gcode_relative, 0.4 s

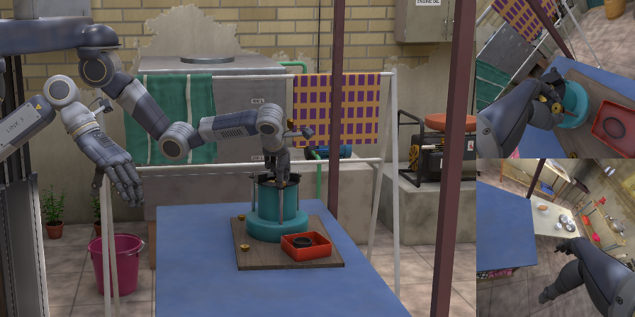R 463 -204 331, 0 0 -100, 100 0 0, 96, tips 15 -12 123, 21 106 124, 4 106 125, -13 107 122, -28 104 102. L 550 427 202, 0 0 -100, 25 -97 0, 20, tips 15 -30 125, 24 -64 126, 7 -66 126, -10 -40 66, -21 -39 60. Base. Camera 1268 -1162 735, -46 85 -26, 88 48 -1

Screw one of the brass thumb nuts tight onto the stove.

T1 G91 G1 X-0.1 Y0.1 Z0.1
T2 G91 G1 X-0.5 Y-1.4 Z-0.8 A-0.1 B0.1 C-46.8 S2.9
T2 M100 (thumb) 0.5 -12.5 -2.7
T2 M100 (index) -0.8 2.0 -0.8
T2 M100 (middle) -0.9 5.2 -1.5
T2 M100 (ring) 0.0 0.0 -2.6
T2 M100 (little) 0.5 0.1 -2.4
